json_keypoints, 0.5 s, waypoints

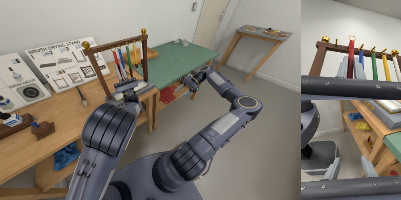R 421 -431 874, 4 80 -60, 100 -1 5, 50. L 515 -76 1119, 65 7 75, 10 -100 1, 13. Base. Camera 43 -35 1381, 60 -27 -75, -41 -91 0
{"right": {"points": [416.7, -527.1, 945.6, 386.4, -430.7, 872.0, 455.9, -431.5, 875.3]}, "left": {"points": [436.7, -84.3, 1028.8, 516.9, -92.4, 1119.2, 513.7, -59.9, 1119.0]}, "base": [0.0, 0.0, 0.000]}

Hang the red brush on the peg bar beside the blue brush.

{"right": {"points": [417.6, -526.4, 946.0, 386.5, -430.8, 871.8, 455.9, -430.9, 875.1]}, "left": {"points": [458.7, -76.3, 1025.0, 538.9, -78.0, 1114.9, 536.6, -57.9, 1115.1]}, "base": [-1.0, 0.3, -0.001]}
